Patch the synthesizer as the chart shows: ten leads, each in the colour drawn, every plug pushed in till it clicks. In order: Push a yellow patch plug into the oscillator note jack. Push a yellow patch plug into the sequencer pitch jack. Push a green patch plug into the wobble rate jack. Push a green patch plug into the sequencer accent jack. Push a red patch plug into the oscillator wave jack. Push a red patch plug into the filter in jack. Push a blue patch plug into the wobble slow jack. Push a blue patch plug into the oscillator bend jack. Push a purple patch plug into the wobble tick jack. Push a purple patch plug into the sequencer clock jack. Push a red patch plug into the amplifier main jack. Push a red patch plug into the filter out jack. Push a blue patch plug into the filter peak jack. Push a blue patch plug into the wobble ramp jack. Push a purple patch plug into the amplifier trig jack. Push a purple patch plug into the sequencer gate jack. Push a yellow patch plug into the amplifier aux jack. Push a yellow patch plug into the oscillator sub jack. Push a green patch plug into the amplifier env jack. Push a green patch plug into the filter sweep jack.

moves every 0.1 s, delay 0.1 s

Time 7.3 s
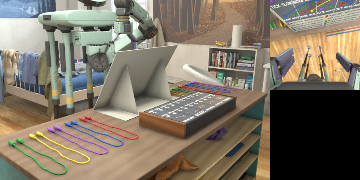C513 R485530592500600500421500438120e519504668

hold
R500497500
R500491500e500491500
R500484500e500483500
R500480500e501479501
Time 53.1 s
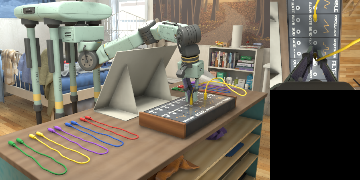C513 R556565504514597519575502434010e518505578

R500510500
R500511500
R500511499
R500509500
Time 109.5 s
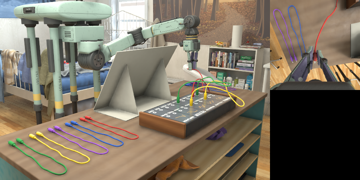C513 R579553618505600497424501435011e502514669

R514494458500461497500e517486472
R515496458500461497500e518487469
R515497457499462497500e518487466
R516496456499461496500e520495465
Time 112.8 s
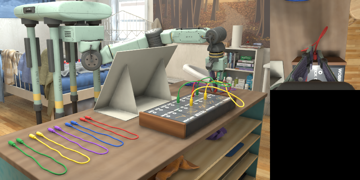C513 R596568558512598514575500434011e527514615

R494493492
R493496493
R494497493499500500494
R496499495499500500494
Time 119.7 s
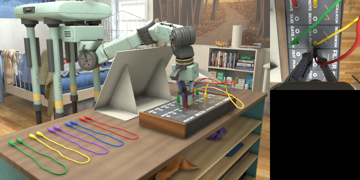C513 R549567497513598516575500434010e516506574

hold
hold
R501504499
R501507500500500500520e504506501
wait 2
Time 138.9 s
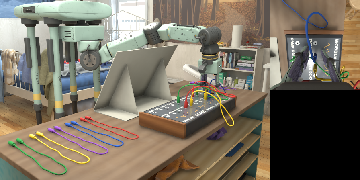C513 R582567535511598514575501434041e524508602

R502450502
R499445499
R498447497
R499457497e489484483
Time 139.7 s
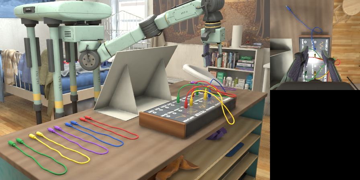C513 R583536536511598513575501434041e519499594

R500500500
hold
hold
hold
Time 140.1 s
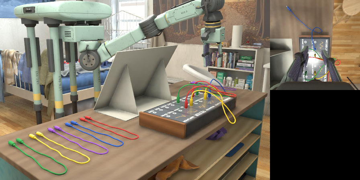C513 R583536536511598514575501434041e519499594

hold
R501494500496505501500
R501488500491510502476
R501482505487518503500
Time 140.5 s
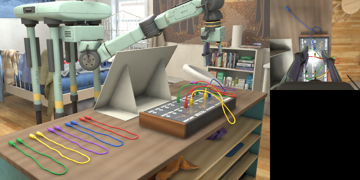C513 R583534536511599510572499431041e519499594

R501480512486525504500
R503485525491532503500
R505492537496536500500e500500538
R506499546501538498500e498500540
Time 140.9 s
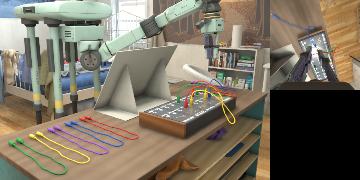C513 R584528543507599492542490410017e520498606

R506500549503538497500e498502538
R506503549503538497500e498504537
R506506549503538497500e497506536
R506510548504539497500e497508534
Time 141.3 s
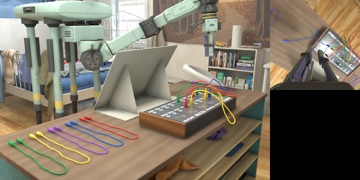C513 R587528562507599491490492401017e519499622

R505514545504539498500e498511530
R505520542504539499500e499514528
R504525539504539500500e499517525
R504529537504539501500e499519523
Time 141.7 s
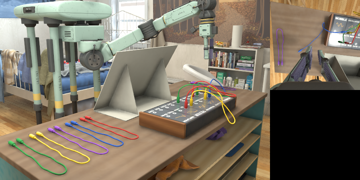C513 R589535581505600493439497421017e518503636

R503533535504538501500e500521522
R503537534505538501500e500520520
R503539531505537501500e499520518
R503545528504534502500e499523517
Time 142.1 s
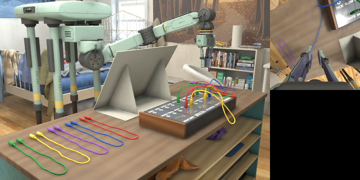C513 R590549595501600497407500463017e518511645

R502548522503527501500e499524517
R501541512502516501500
R500529505501508500500
R500515501
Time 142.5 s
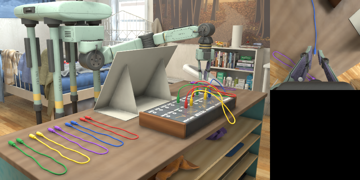C513 R591566602499600501400499495017e518521651

R500506501500501500500
hold
R500499499
hold
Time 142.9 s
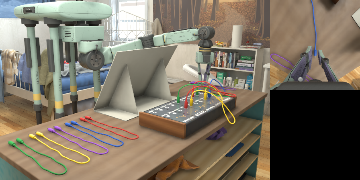C513 R591569602499600501400499497017e518523652

hold
hold
R499507504
R499514507500500499500
R499521509
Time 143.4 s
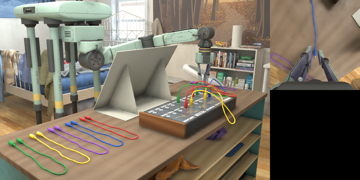C513 R591570603499600501400499497017e518523652

R499523508e496510510
R499522505e497508507
R500520502e498509505
R500515501e499508503
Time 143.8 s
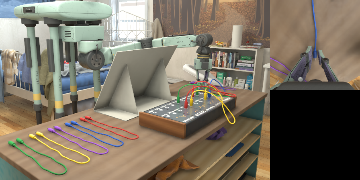C513 R590579606500600501400500497017e516527656

R500508500499500499492e499503503
Re499501502
R500500500500500500500
hold
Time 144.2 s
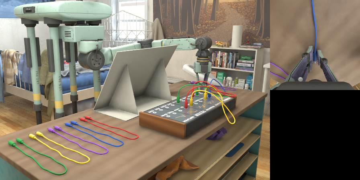C513 R590582606501600500400501497011e516529657

R500500500
hold
R500498501
R500490500
R500479500500498500500
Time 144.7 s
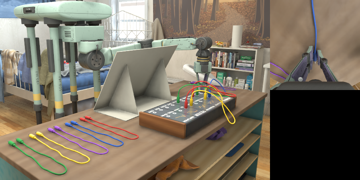C513 R590582606500600500400500497011e516529657

R500469499499488499500
R500464500498477499500e497480498
R500463500498469499500e496478498
R500464499498465499500e497481497
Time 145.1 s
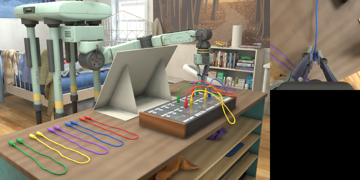C513 R590569606501600499403501476011e516524656

R501468495498463499500e497481495
R502473492498463499500
R503477486498463498500
R503481481498462497500
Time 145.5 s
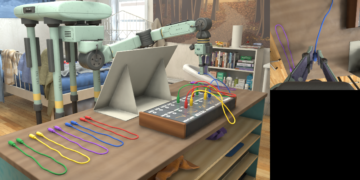C513 R591557604504600497428501431011e515516654

R505487475499462497500e504486483
R506491471500463497500e506485478
R506494468500464497500e508488475
R506495466500462497500e509490472
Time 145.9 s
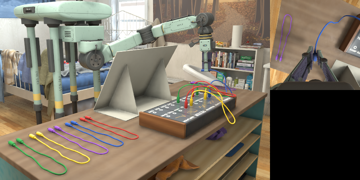C513 R593551593509600500472503404011e516511648

R506496467500462497500e509491470
R506496467500463496500e509492468
R506496467500463496500e508494466
R506495466500463496500e508495462
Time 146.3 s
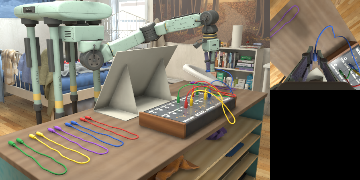C513 R595550580512599506525503403011e520507636

R506496469500466497500e507496462
R505497471500468497500
R504497477500475497500
R503498484500482498500
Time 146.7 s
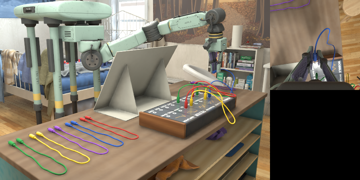C513 R597548567512599512567501425011e523505620

R502499492500490499500
hold
hold
hold
R500501499
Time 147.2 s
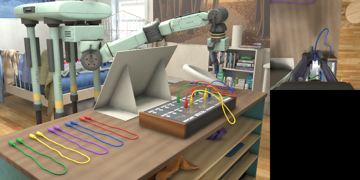C513 R598548564511598514575500434011e524506613

R500507497500501499500e499497501
R500518493e498495500
R499530491500501499500e498493498
R498539490500501500500e497494497
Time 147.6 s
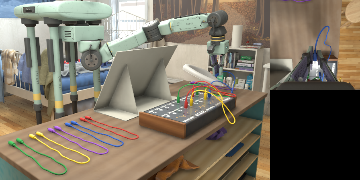C513 R598552562512598514575500433011e524505613

R498543494e497495497
R498538499499499501500e497494498
R497530502e498495500
R498518502e498496501
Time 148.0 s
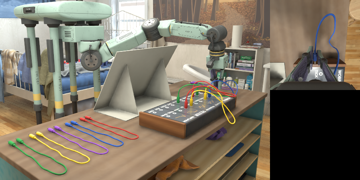C513 R597569560512598514575500434011e522503612

hold
hold
hold
hold
R498500498500499500500
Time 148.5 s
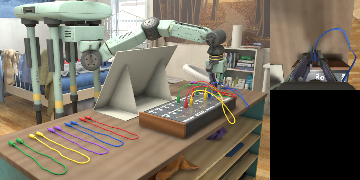C513 R597572561512598513575500434011e522502612

R496499496e501503502
R496497496e502504503
R497495497e501503503
R497492496e501502501
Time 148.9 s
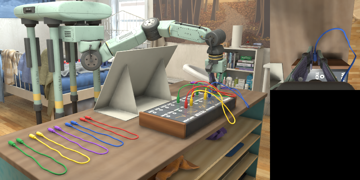C513 R596571560512598513576500434011e522503613

R496490495e501502501
R495491494e501502501
R495492494e501502501
R494493493e501503501
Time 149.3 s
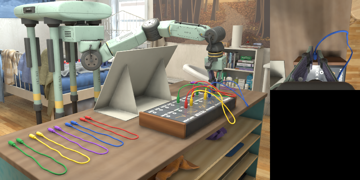C513 R595568559512598513575500434011e523503613

R493495493e501502500
R493496492e501502500
R494497493500500500494e501503500
R496498495499500500494e503505501
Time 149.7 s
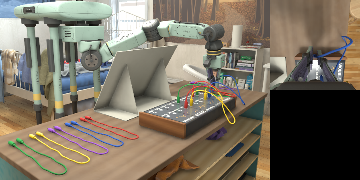C513 R592566556512598513575500434011e523504614

R498499498499500500494e503506503
Re502504501
R500500499500500501500
hold
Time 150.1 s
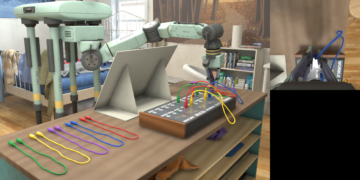C513 R591565555512598513575499434011e524506615

R500498499
R500489500
R500475500e500501500
R500457500e498497496
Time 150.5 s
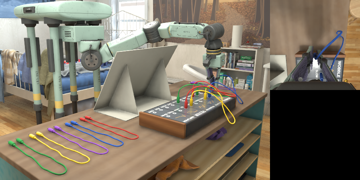C513 R591564555511598513575500434010e524506614

R498447498
R489446483
R478458466
R469476451e492488467
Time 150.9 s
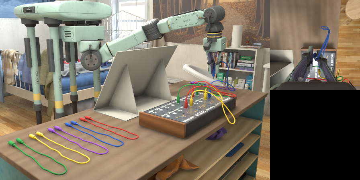C513 R590544553511599512575500434010e522502609

R465493444e493493467
R464509443e496500470
R466522446e499507474
R476539461e504514485
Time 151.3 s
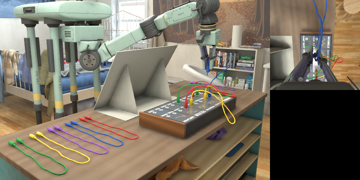C513 R576539531511598513575500434010e520499596

R485549476e508519496
R494545491e509517504
R498532498
R500517500
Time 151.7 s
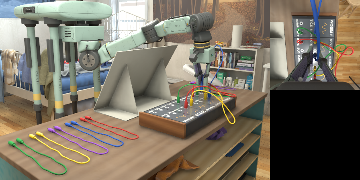C513 R569556520511598514575500434010e522506592

hold
hold
hold
hold
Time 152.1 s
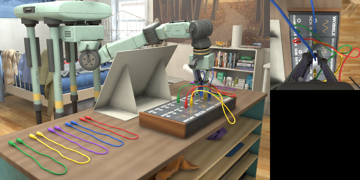C513 R569561520511599513575500434010e523507593

hold
hold
hold
hold
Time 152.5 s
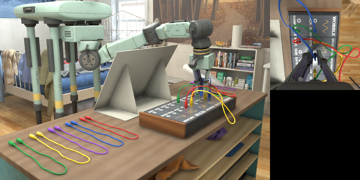C513 R569561520511599513575500434010e523507593

hold
R500501500501500499500
R500504500502500498500
R500506500503500498500
R500508500
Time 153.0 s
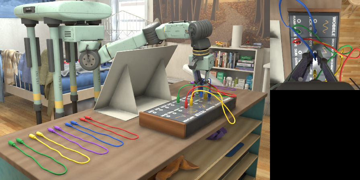C513 R569562520513598515575500434010e523507593

R500507500
R500507501
R501507500
R501508500
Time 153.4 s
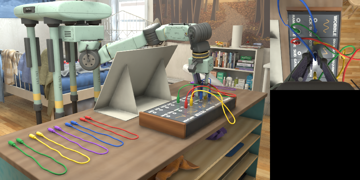C513 R569564520513598516575500434010e523508592

R501509500
R501508500
R501509500
R501510500
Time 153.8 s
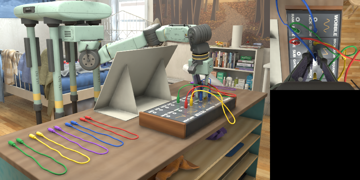C513 R569565520513598516575500434010e524509592

R501511500
R501511500
R501510500
R501510500
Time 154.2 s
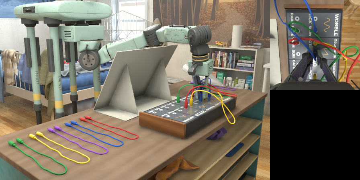C513 R569566520513598516575500434010e524510592

R501511500
R501512500
hold
R501513500
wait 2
R501504500
R501506500500500501531
R501507500
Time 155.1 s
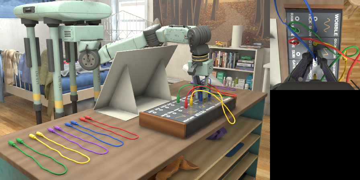C513 R569566520514598516575500434010e524510592

hold
hold
hold
hold
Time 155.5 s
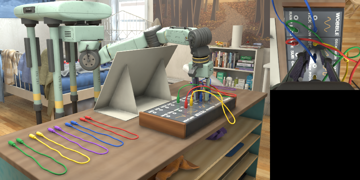C513 R569568520513598516575501434034e524511593

R501498501
R503491504
R506480507
R505464505
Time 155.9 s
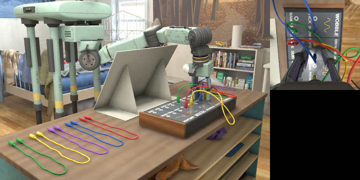C513 R570567520513598516575500434042e524510593

R501452501e490480492
R499446498e487477487
R498447498e487480485
R498458498e489486486
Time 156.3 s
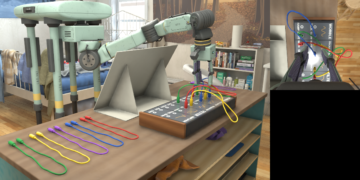C513 R571549521513598515575500434042e521503591

R499471499e492490488
R500485499
hold
hold
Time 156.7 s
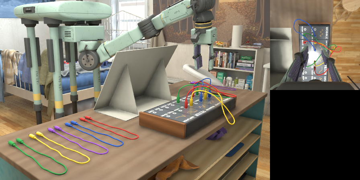C513 R570536521513598515576500434042e517499586

hold
hold
hold
R500494500495502502500
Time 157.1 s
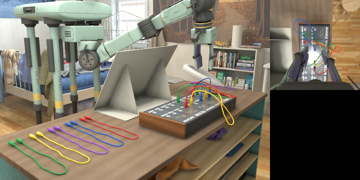C513 R570536521513598516575500434042e517499586

R501487502489505504476
R504480510483511505500
R508478522482516506500
R515484540488519504500
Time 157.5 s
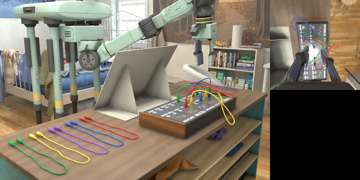C513 R571531522509600502570495429034e519498593

R521494555496520501500e504502547
R524501564501521498500e501501546
R524502565502522497500e499502542
R523503565503522497500e498505538
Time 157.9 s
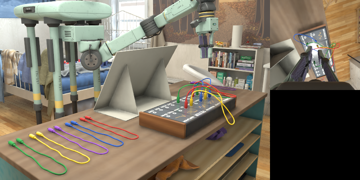C513 R578527542506599490548488413018e520499613

R522504566503522497500e498506537
R519506564503521498500e496507535
R518509564503521498500e495508534
R515512564503521499500e494509533
